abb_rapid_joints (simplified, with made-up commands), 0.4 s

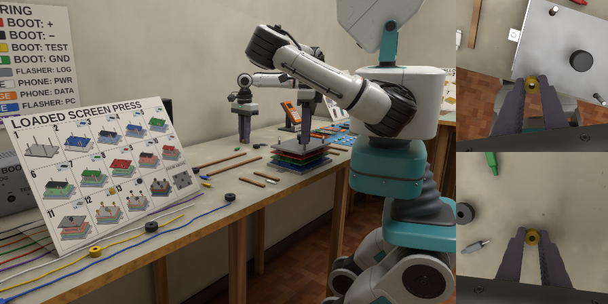R joints 92 27 -91 53 92 -91 -39, 613 -255 14, 0 0 -100, 90 -43 0, 20. L joints 118 14 -92 116 -63 83 105, 287 1 112, 0 0 -100, 9 -100 0, 21. Torso joints 280. Base. Camera 41 1080 390, 42 -86 -28, -90 -44 -1
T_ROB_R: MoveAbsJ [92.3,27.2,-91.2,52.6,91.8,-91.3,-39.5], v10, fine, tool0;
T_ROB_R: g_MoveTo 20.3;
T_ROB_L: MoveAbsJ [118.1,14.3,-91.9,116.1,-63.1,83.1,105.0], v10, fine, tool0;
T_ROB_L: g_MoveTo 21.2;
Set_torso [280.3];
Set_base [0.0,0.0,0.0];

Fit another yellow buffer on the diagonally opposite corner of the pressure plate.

T_ROB_R: g_MoveTo 16.2;
T_ROB_L: MoveAbsJ [116.5,13.8,-93.9,117.5,-65.8,80.9,106.1], v60, fine, tool0;
T_ROB_L: g_MoveTo 16.6;
